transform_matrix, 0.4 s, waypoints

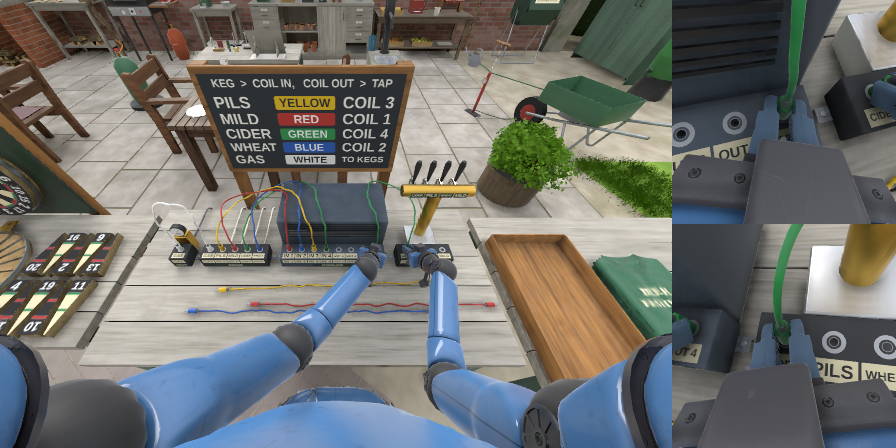R 637 -285 81, 77 21 -60, 26 -97 -1, 15. L 636 -159 81, 74 -30 -60, -38 -93 0, 15. Base. Head 0 50. Camera 108 0 876, 64 0 -77, 0 -100 0
right matrix: 0.585 0.257 0.769 0.637 0.151 -0.966 0.208 -0.285 0.797 -0.005 -0.604 0.081; gripper: 0.015
left matrix: 0.556 -0.376 0.741 0.636 -0.227 -0.927 -0.299 -0.159 0.799 -0.002 -0.601 0.081; gripper: 0.015
base: 0.000 0.000 0.000
head: -0.001 0.880

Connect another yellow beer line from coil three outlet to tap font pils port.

right matrix: 0.578 0.257 0.775 0.630 0.151 -0.966 0.208 -0.287 0.802 -0.003 -0.597 0.084; gripper: 0.029
left matrix: 0.551 -0.377 0.745 0.631 -0.225 -0.926 -0.302 -0.156 0.804 -0.001 -0.595 0.085; gripper: 0.029
head: 0.000 0.880
